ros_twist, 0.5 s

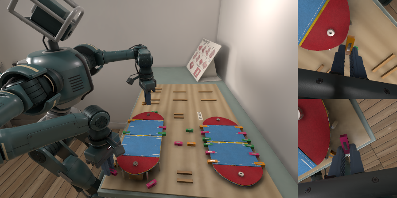R 331 -316 38, 0 0 -100, -34 -94 0, 11. L 415 47 103, -1 0 -100, -45 89 0, 11. Base. Camera 547 -679 494, -15 88 -45, 99 14 -7

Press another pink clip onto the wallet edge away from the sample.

right_twist: {linear: {x: -0.019, y: 0.161, z: 0.093}, angular: {x: 0.01, y: 0.01, z: 0.25}}
right_gripper: {position: 0.000}
left_twist: {linear: {x: 0.180, y: -0.179, z: 0.009}, angular: {x: 0.00, y: 0.00, z: -0.68}}
left_gripper: {position: 0.000}
cmd_vel: {linear: {x: 0.000, y: 0.000}, angular: {z: 0.000}}
